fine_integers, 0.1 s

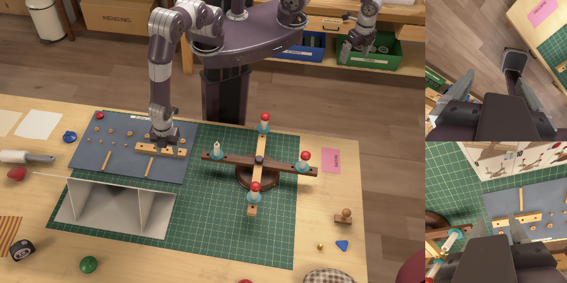R 309 -462 169, -1 1 -100, -58 -82 -1, 52. L 286 344 314, 0 0 -100, 0 -100 0, 94. Base. Camera 1167 -665 1311, -57 25 -78, 42 91 -1
30925,-46207,16863,-29831,9510,145,5206,28555,34424,31399,31416,-3,-9,9400,0,0,0

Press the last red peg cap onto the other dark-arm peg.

25752,-50210,15978,-29941,9390,152,5206,28514,34360,31341,31417,-2,-17,9400,-8,-3,-3
